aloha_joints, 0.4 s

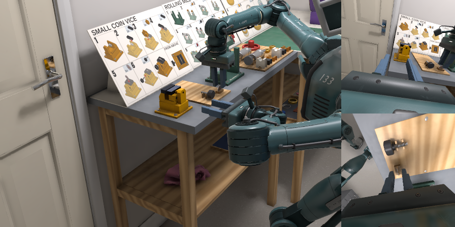R joints 130 61 -120 111 -71 93 -14, 401 -305 43, -4 -6 -100, 86 -52 0, 21. L joints 95 23 -112 135 -15 -81 -73, 428 -46 74, 85 -53 1, -53 -85 -1, 46. Torso joints 254. Base. Camera 404 1112 621, 11 -89 -44, -99 -10 -6
[1.654, 0.407, -1.961, 2.351, -0.262, -1.417, -1.271, 0.42, 2.275, 1.061, -2.099, 1.939, -1.247, 1.624, -0.243, 0.19, 0.254, 0.000, 0.000, 0.000]

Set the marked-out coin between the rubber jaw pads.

[1.654, 0.406, -1.961, 2.351, -0.263, -1.417, -1.271, 0.42, 2.261, 1.062, -2.105, 1.944, -1.262, 1.614, -0.240, 0.12, 0.254, 0.000, 0.000, 0.000]
